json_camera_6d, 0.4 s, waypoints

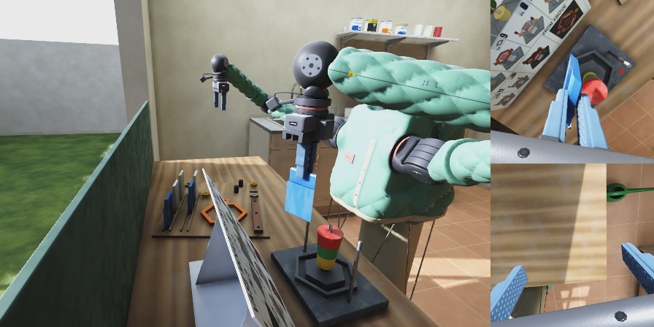R -131 -294 1382, -3 95 32, -38 -31 87, 110. L 125 17 565, -4 95 31, 72 -19 67, 12. Camera 1344, 3 -95 -32
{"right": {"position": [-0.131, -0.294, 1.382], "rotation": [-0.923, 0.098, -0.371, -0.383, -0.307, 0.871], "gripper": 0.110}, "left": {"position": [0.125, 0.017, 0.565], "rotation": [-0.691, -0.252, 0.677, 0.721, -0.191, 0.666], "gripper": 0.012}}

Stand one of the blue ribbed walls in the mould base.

{"right": {"position": [-0.131, -0.294, 1.382], "rotation": [-0.923, 0.097, -0.372, -0.383, -0.309, 0.871], "gripper": 0.110}, "left": {"position": [0.166, 0.062, 0.546], "rotation": [-0.753, -0.232, 0.615, 0.656, -0.214, 0.723], "gripper": 0.000}}
